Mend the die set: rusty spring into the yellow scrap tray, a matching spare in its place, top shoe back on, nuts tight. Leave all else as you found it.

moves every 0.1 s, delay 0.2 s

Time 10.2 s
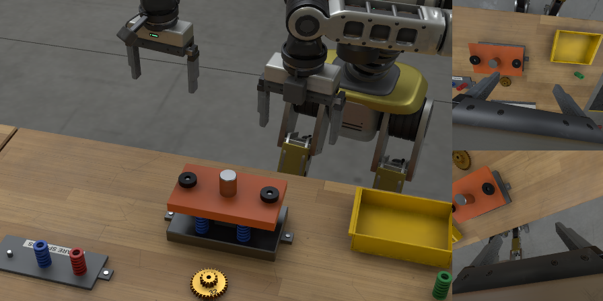C539 R474681523500600500408500539110e463606592 L533674477500600500592500461110e605628477

R485495505497511500500
R481494507497515500500e496508516
R477494508497519500500e495511519
R474494510496522499500e495513521
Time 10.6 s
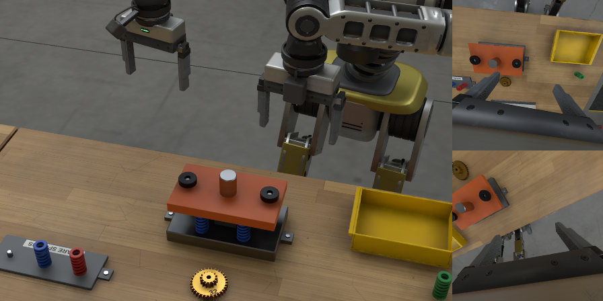C539 R469679524500600497413501550110e462607596 L533674477500600500592500461110e605628477

R473495513496524498500e495516524
R473497515496526497500e495519524
R473501515496527496500e494523523
R474504515496529495500e493527522
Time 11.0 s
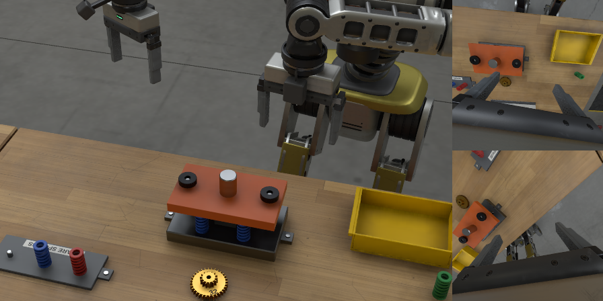C539 R458677529500600491434506575110e460613605 L533674477500600500592500461110e605628477

R477508514497530493500e492531519
R480511512498529491500e492533515
R483515509499529491500e492535511
R487518505500528490500e491537505
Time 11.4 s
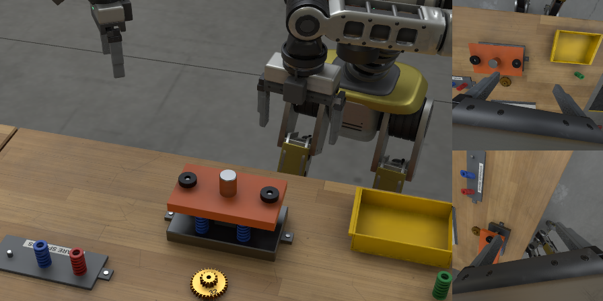C539 R447678536504599484473516595110e457626615 L533674477500600500592500461110e605628477

R492520500501527489500e491537500
R496521494502525489500e490537493
R500521488503523490500e489534486
R503519484505521491500
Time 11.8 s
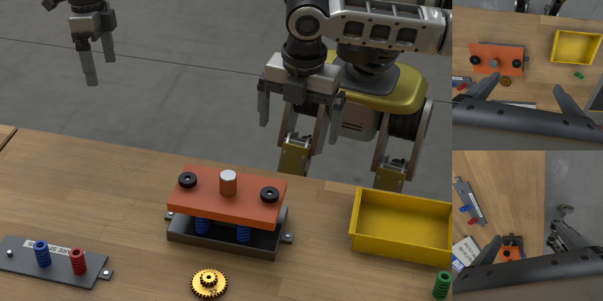C539 R441686538512597480518517597110e453642618 L533674477500600500592500461110e605628477

R506516480506520492500e491529476
R508513477507518494500e492523471 Le500498501
R509509474508516496500e493517469
R510505472508515498500e494511466
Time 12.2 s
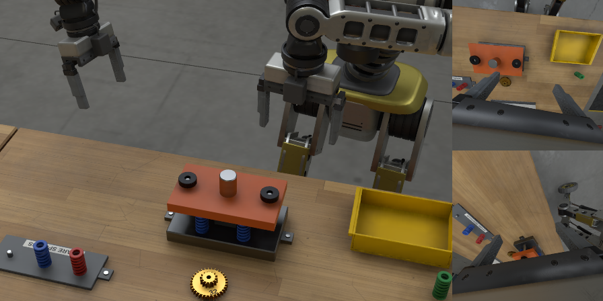C539 R442694531520596482551506586110e449656609 L533674477500600500592500461110e605628477

R511502473507514500500e496507467
R510498475507513502500e497501467
R509495476507511504500e498497467
R508493477506510505500e500496470
